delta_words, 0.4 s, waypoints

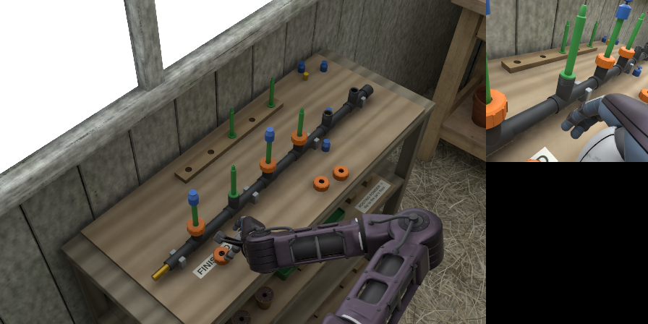R -15 1015 691, -44 88 15, 31 -1 95, 61, tips 13 3 104, 20 76 105, 5 76 105, -8 34 56, -18 33 50. Base. Camera 1960, 0 74 67, 100 -1 0

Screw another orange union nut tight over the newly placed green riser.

R left 10 down 12 near 11 cw 3 tipleft 2 open 1t500499500i500500500m500500500r500500499l500500500 B500500500
